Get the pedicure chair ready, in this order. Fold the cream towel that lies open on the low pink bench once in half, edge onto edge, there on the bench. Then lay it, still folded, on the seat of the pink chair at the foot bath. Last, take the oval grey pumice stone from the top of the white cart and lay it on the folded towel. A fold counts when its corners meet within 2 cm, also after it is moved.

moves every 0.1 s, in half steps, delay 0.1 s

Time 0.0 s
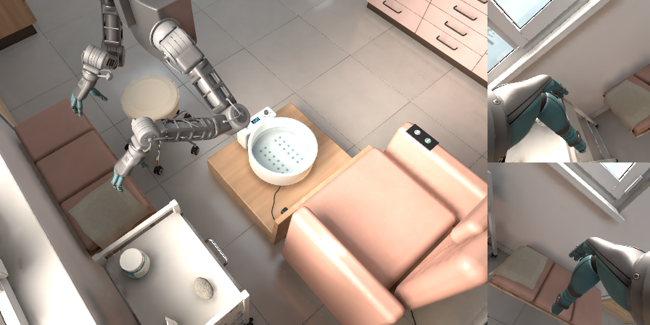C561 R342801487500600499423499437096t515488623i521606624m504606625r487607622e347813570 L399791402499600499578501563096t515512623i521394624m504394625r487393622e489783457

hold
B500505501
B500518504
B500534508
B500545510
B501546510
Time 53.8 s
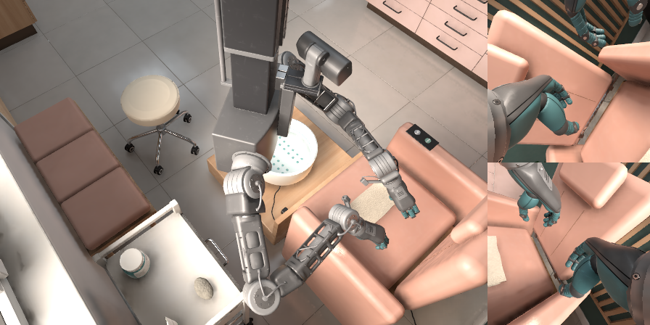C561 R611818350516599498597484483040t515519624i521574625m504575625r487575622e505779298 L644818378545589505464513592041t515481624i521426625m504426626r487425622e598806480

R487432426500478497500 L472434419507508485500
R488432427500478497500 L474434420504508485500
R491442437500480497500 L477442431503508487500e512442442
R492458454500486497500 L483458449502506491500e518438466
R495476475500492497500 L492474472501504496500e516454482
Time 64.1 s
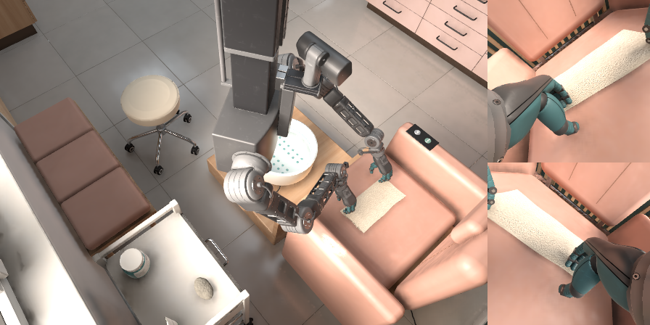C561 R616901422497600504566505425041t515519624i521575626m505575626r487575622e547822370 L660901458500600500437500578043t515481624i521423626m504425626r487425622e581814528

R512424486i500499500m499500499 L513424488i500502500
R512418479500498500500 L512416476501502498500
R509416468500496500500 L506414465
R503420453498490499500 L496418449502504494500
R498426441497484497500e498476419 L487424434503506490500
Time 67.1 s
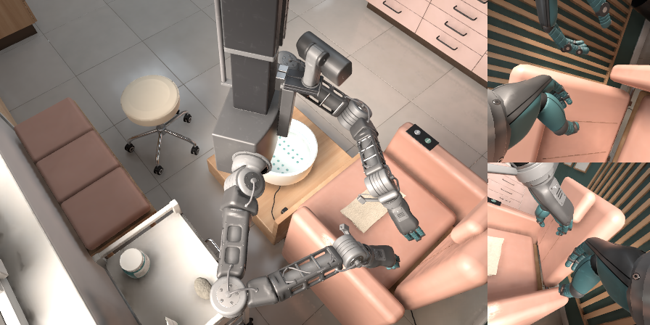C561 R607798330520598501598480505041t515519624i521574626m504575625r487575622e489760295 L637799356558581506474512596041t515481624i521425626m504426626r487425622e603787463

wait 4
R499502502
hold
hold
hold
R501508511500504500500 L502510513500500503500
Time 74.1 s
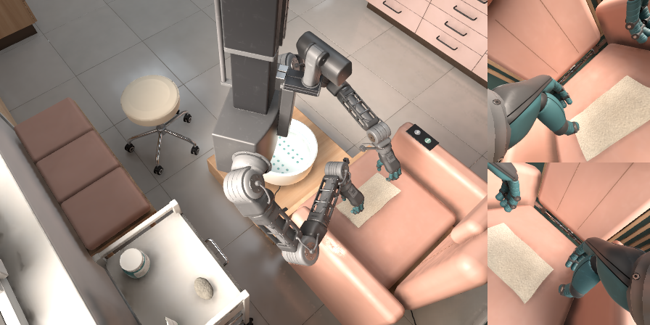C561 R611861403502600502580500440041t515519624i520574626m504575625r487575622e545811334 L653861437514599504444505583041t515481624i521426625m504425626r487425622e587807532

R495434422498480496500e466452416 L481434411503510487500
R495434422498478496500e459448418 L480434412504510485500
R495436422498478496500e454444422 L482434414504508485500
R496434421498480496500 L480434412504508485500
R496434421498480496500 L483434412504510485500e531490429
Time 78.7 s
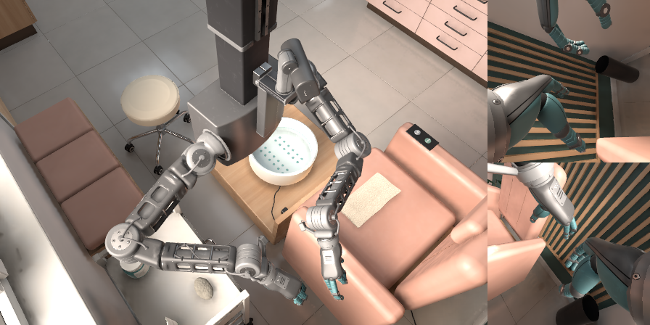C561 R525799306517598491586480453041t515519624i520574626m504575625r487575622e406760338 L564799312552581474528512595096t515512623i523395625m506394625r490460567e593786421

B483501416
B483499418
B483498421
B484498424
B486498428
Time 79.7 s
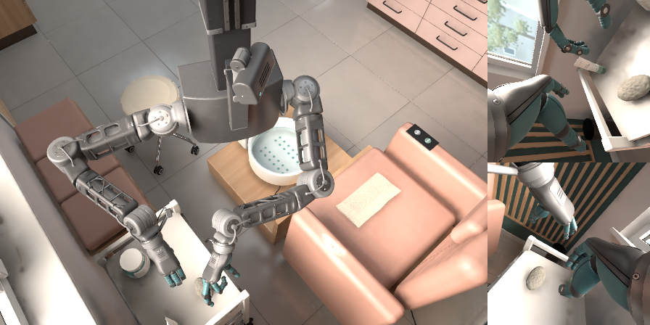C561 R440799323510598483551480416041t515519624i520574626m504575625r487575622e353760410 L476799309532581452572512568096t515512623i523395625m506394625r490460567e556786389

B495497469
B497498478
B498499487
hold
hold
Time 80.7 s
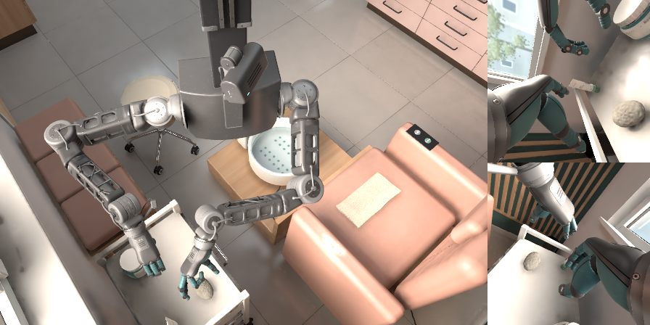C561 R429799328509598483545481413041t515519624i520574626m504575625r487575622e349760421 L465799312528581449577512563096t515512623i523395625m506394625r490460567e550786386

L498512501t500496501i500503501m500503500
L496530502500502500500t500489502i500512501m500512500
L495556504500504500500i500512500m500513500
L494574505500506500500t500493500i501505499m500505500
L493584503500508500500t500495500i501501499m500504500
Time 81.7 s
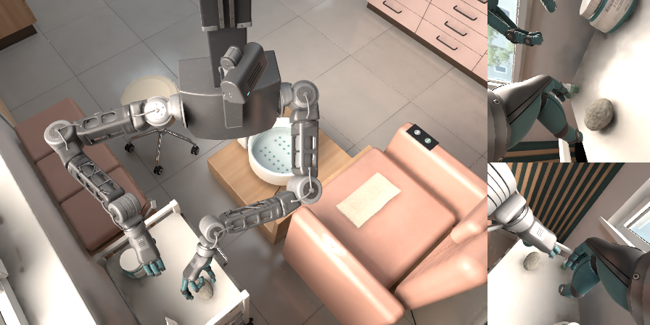C561 R429799328509598483545481413041t515519624i520574626m504575625r487575622e349760421 L462823313525581447581512557076t515499624i523408625m506408625r490460566e551797391

hold
hold
L500506500
L500518500
L500534500
L500544500e501510506
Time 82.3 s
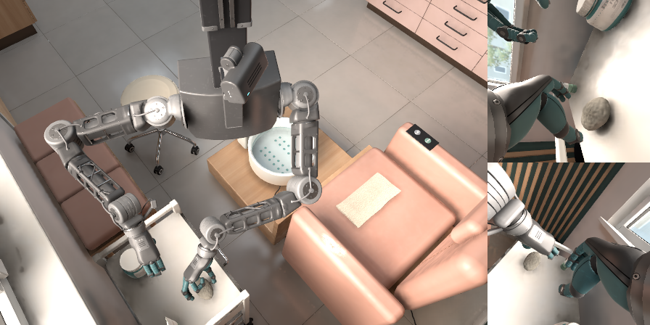C561 R429799328509598483545481413041t515519624i520574626m504575625r487575622e349760421 L462826312525581447581512557076t515499624i523408625m506408625r490460566e551798391

L501546502
L502542499
L500536500
L498528501
L498518501
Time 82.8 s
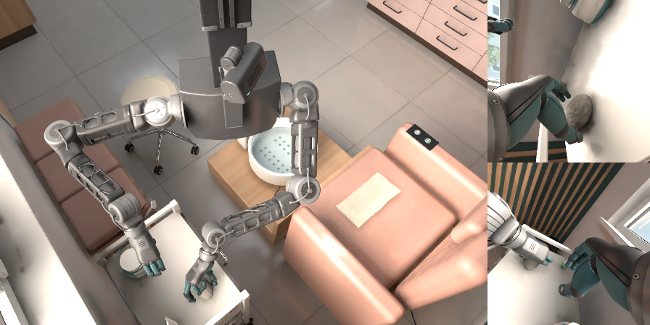C561 R429799328509598483545481413041t515519624i520574626m504575625r487575622e349760421 L462838312525581447581512557076t515499624i523408625m506408625r490460566e550802394

L500510500
hold
hold
Lt501495500i500506500m500505500
hold
Lt501495500i500505500m500505500
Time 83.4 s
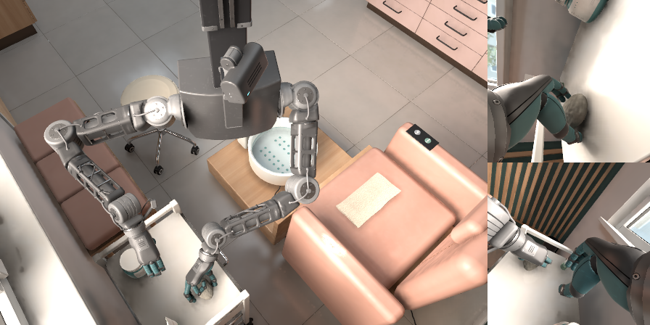C561 R429799328509598483545481413041t515519624i520574626m504575625r487575622e349760421 L462839313525581448581512557072t514498624i523412625m506411625r490460566e550802394

Lt501494500i500505500m500505500
Lt501494500i500505500m500505500
Lt501494500i500505500m500505500
Lt501495500i500505500m500505500
Lt501495500i500505500m500505500
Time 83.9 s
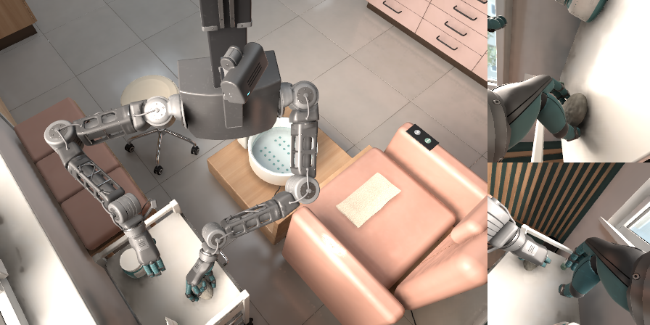C561 R429799328509598483545481413041t515519624i520574626m504575625r487575622e349760421 L462839312525581448581512557056t514490624i523420625m506419625r490460566e550802394

Lt501495500i500505500m500505500
Lt501495500i500505500m500505500
Lt501500500i500499500m500505500
Lt501499500i501500500m501500500
Lt501492500i500503500m500502499
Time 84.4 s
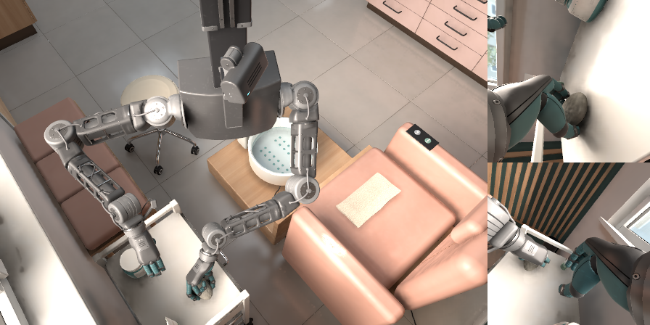C561 R429799328509598483545481413041t515519624i520574626m504575625r487575622e349760421 L462839312525581447581512557050t514488624i524423625m506424626r490460566e550802394

Lt502485499i499507499m500505498r500500497
Lt502481498i499509499m499508498
L500496500r500500497
L500490500t502482497i499509498m500509498r500500497
L498474501r500500497
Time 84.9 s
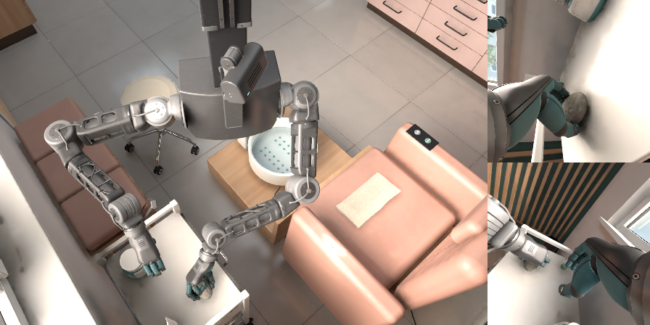C561 R429799328509598483545481413041t515519624i520574626m504575625r487575622e349760421 L462838313525581448581512557046t514485624i524425625m506425625r490460562e550802394

L499458503m500509498r500500497
L502438508i499509499r500500497
L503424512
L502410514t501482497r500499498e508466480
L501402517e508462479
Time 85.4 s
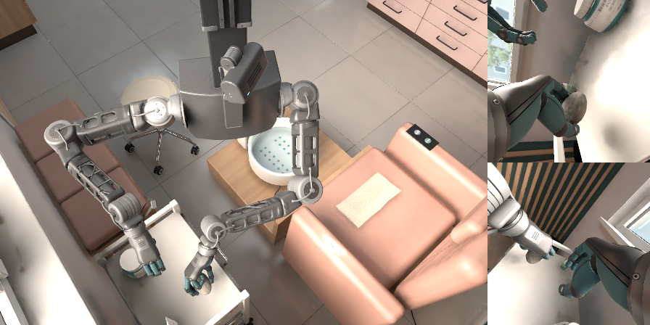C561 R429799328509598483545481413041t515519624i520574626m504575625r487575622e349760421 L463823315525581447581512557046t515485624i524425625m506425625r490460558e552799392

L501408517e505466482
L502426514r499499499
L502448510
L501466506
L500484504t500482497r500499499
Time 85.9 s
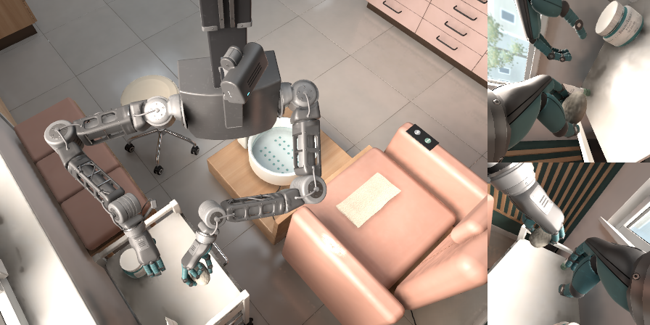C561 R429799328509598483545481413041t515519624i520574626m504575625r487575622e349760421 L463803319525581447581512557046t515485624i524425625m506425625r489458556e553790387

hold
hold
hold
hold
B500500502
B500500508
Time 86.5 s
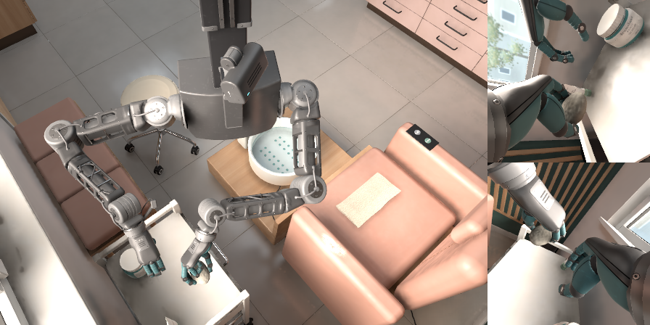C561 R429799328509598483545481413041t515519624i520574626m504575625r487575622e349760421 L463803319525581447581512557045t514485624i524425625m506425625r490457555e553790387

B500500517
B500500526
B500500535
B500500543
B500500550
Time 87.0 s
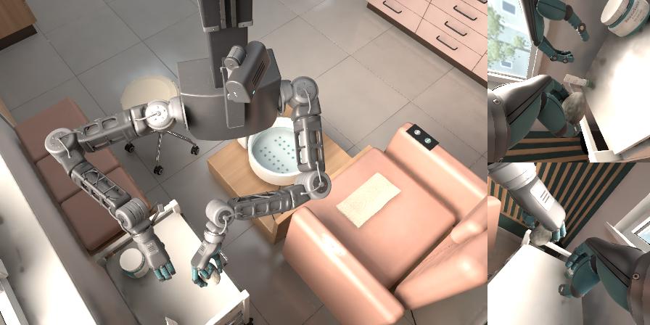C561 R441799323511598484552481417041t515519624i520574626m504575625r487575622e354760406 L476803317529581450576512564045t514485624i524425625m506425625r490457555e561790395

B500500557
B500500564
B500500569
B500500574
B500500578
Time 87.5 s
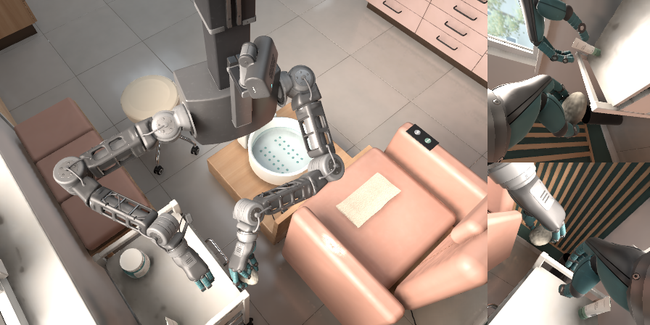C561 R471799317514598486568481429041t515519624i520574626m504575625r487575622e367760383 L506803318539581457561512578045t514485624i524425625m506425625r490457555e572790410

B500500581
B500500582
B500500583
B500500583
B500500582
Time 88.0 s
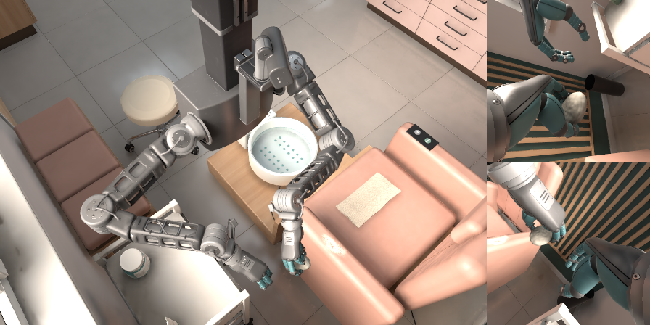C561 R519799320517598492587481455041t515519624i520574626m504575625r487575622e403760346 L552803332551581472532512594045t514485624i524425625m506425625r490457555e586790444

B500500580
B500500577
B500500573
B500500568
B500500563
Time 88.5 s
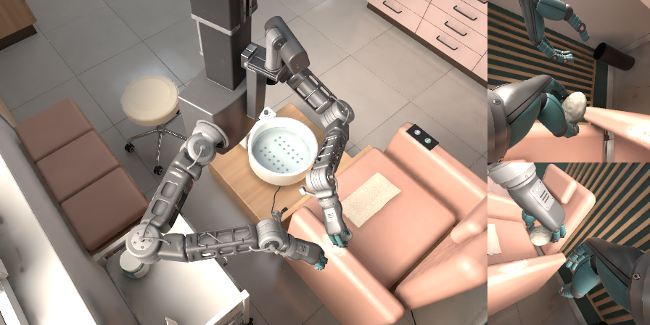C561 R555799333519598496596481480041t515519624i520574626m504575625r487575622e432760330 L584803354556581486507512599045t514485624i524425625m506425625r490457555e588790467

B500500557
B500500549
B500500541
B500500533
B500500525
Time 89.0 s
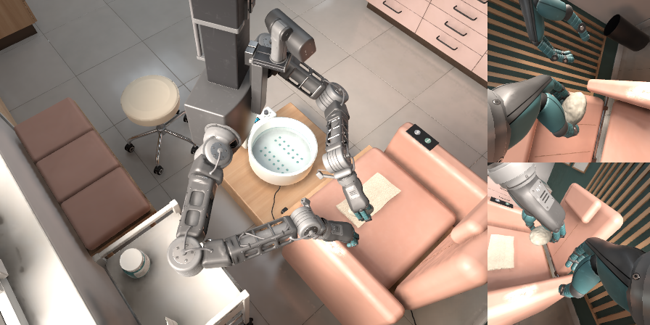C561 R581799351519598500598481501041t515519624i520574626m504575625r487575622e464760321 L605803377558581498486512598045t514485624i524425625m506425625r490457555e584790490

B500500516
hold
hold
hold
hold
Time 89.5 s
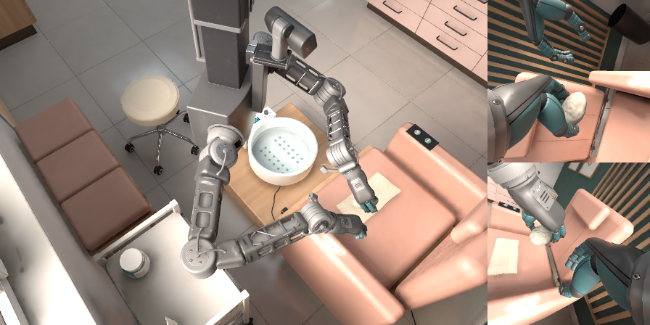C561 R586799355519598501598481504041t515519624i520574626m504575625r487575622e467760320 L608803382558581501482512598045t514485624i524425625m506425625r490457555e583790492

hold
L506506508500498500500
L512516517500494500500
L523530532500488500500
L532542545500482500500
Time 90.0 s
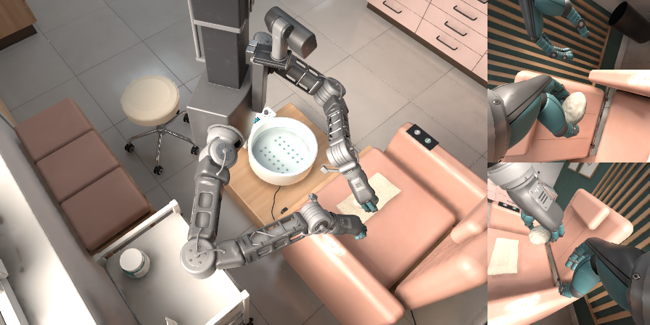C561 R586799355519598501598481504041t515519624i520574626m504575625r487575622e467760320 L610805384558581502479512597045t514485624i524425625m506425625r490457555e584792495

L542552559500478500500
L547560568500474500500
L550564571500472500500
L550564571500472500500
L552564569501474498500e495520543
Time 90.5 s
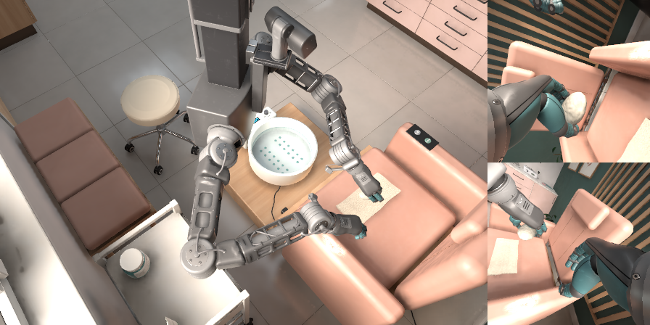C561 R586799355519598501598481504041t515519624i520574626m504575625r487575622e467760320 L622820401556582515458513590045t514485624i524425625m506425625r490457555e582800507

L552566569501474498500e495516540
L548570564500478500500
L543576554500482500500
L537586544500488500500
L533594535500494500500
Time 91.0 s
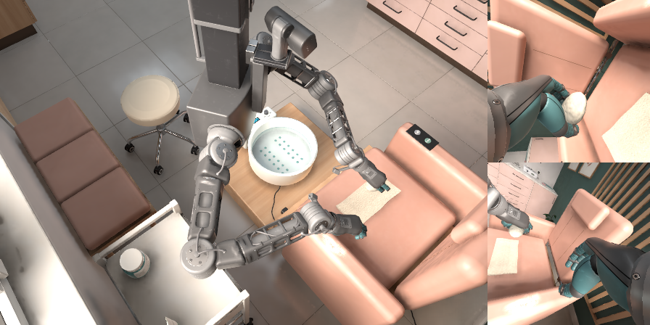C561 R586799355519598501598480504041t515519624i520574626m504575625r487575622e467760320 L635839418552581526441513580045t514485624i524425625m506425625r490457555e579806516

L531600528
L529602524e486518504
L526604522500500500500e487518497
L526602522e484520492
L525602521e480520483
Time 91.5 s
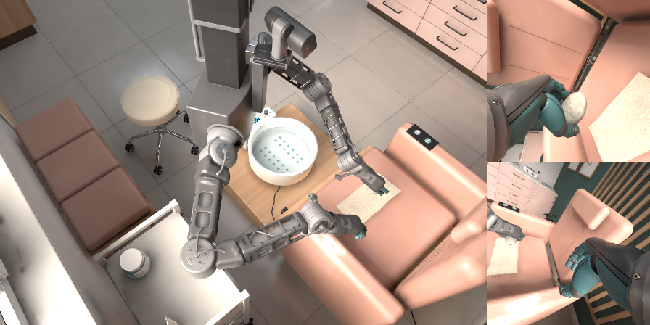C561 R586799355519598501598481504041t515519624i520574626m504575625r487575622e467760320 L643866426552581527439512578045t514485624i524425625m506425625r490457555e575811516

L523598519e481518476
L517594514e479518469
L512588510e480516462
L506578505
L502566501
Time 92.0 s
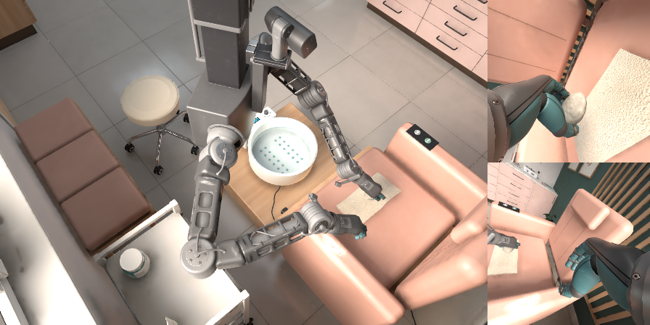C561 R586799355519598501598481504041t515519624i520574626m504575625r487575622e468760320 L648889430551581527439512578045t514485624i524425625m506425625r490457555e571815510

L500550500
L500536500
L500522500
L500510500
L500504500
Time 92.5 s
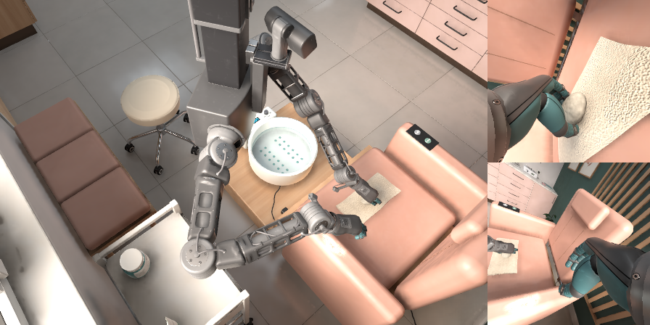C561 R586799355519598501598481504041t515519624i520574626m504575625r487575622e468760320 L648902430551581527439512579045t514485624i524425625m506425625r490457555e566817500

hold
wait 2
Lt501491499i500504499m500504499
Lt500501500i500501500m500501500
Lt500502500i500498500m500498500
Lt500503500i500496500m500496500
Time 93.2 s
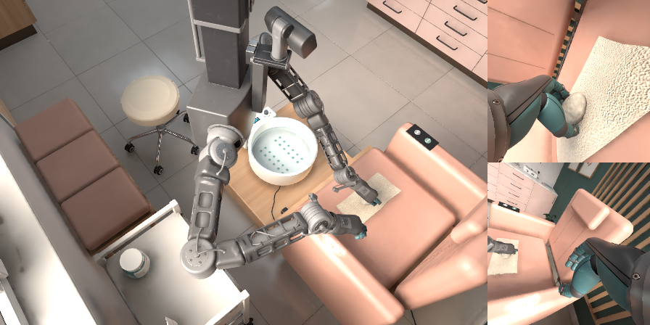C561 R586799355519598501598481504041t515519624i520574626m504575625r487575622e467760320 L648903430551581527439512579048t514488624i524425625m506425625r490457555e566817500

Lt500508500i500488500m500488500r500501503
Lt501508500i500489500r500502506
Lt501504500i500493500r500503506
Lt501500500m500498500r500501506
L500496500r500500505
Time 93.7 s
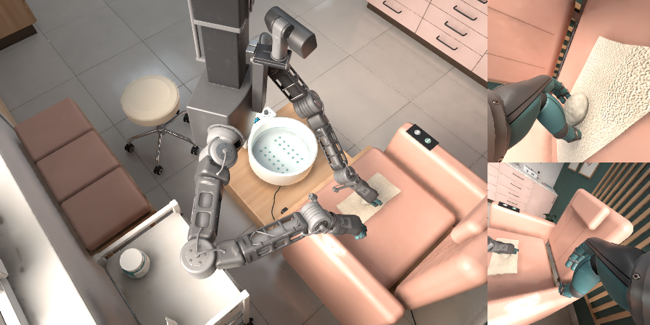C561 R586799355519598501598481504041t515519624i520574626m504575625r487575622e467760320 L648903430552581527439512579068t514495624i524413625m506413625r490460562e566817500

L500490500
L500476500
L499460502
L493442502
L487426503e524490559
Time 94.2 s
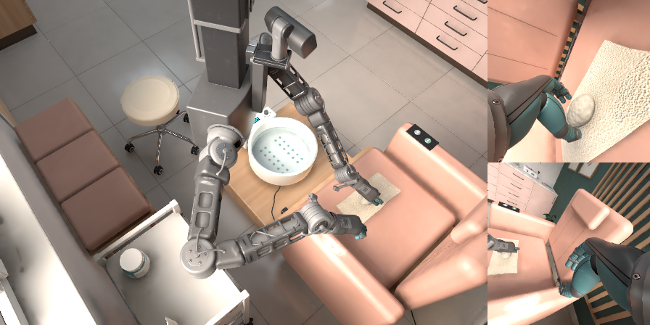C561 R586799355519598501598481504041t515519624i520574626m504575625r487575622e467760320 L648897430552581527439512579067t515494624i524413625m506412625r490459566e568817505

L477414502e525486560
L472404503
L466398503
L465396502
L466402503e516480534
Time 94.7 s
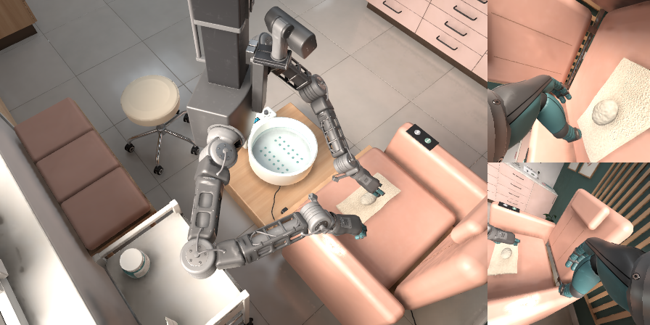C561 R586799355519598501598480504041t515519624i520574626m504575625r487575622e467760320 L640871431552581527439513579067t515494624i524413625m506412625r490459566e574813523

L470414501e516480524
L477434502
L484456500
L492476501
L497490500
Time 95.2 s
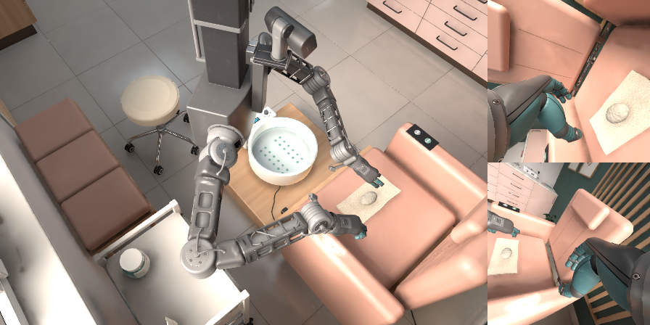C561 R586799355519598501598481504041t515519624i520574626m504575625r487575622e467760320 L634853431552581527440513579067t515494624i524413625m506412625r490459566e576810527

hold
hold
hold
hold
hold
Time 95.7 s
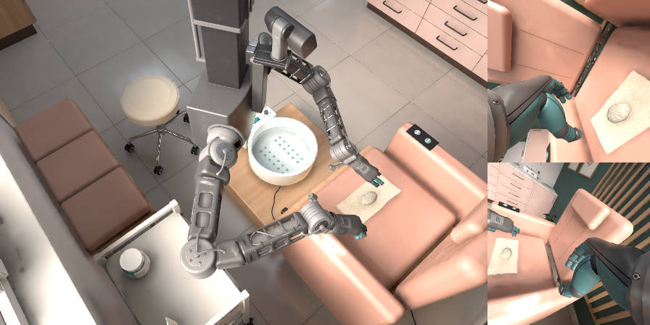C561 R586799355519598501598481504041t515519624i520574626m504575625r487575622e467760320 L634853431552581527439512579067t515494624i524413625m506412625r490459566e576809527

hold
hold
hold
hold
hold
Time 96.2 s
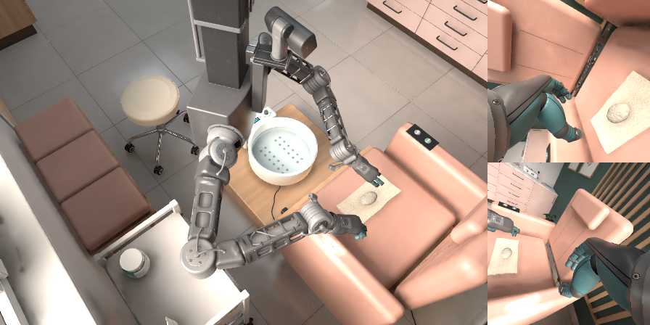C561 R586799355519598501598481504041t515519624i520574626m504575625r487575622e467760320 L634853431552581527439512579067t515494624i524413625m506412625r490459566e576809527

done
